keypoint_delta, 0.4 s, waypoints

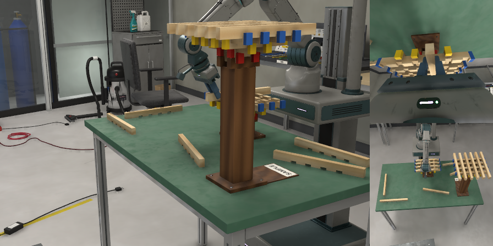R 113 340 1674, 44 87 23, -48 1 87, 18. Base. Camera 1293, 0 26 97, 100 1 0

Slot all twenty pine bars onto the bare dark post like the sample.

R500504500492500515508500485 B500500500
